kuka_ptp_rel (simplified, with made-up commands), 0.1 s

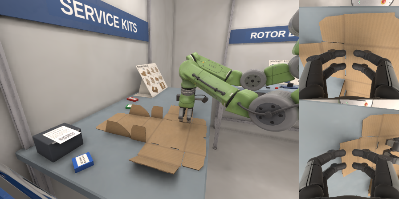R joints 14 -9 63 58 129 153 16, 501 -251 927, 1 21 -98, -2 98 21, 13, tips 19 -14 130, 18 14 131, -18 15 131, -18 -15 131. L joints -31 10 34 68 142 132 77, 489 -95 894, 1 -21 -98, -2 98 -21, 16, tips 18 17 133, 18 -15 131, -18 -14 131, -18 16 131. Torso joints 738. Base. Camera 400 555 1207, 39 -87 -31, -92 -40 -2

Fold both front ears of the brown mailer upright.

R: PTP_REL {A1 -1.27, A2 -3.60, A3 -0.55, A4 4.32, A5 0.79, A6 -1.15, A7 3.92}
R: GRIP(12.6)
L: PTP_REL {A1 2.19, A2 -3.35, A3 1.94, A4 2.52, A5 -1.71, A6 2.85, A7 -3.88}
L: GRIP(13.9)
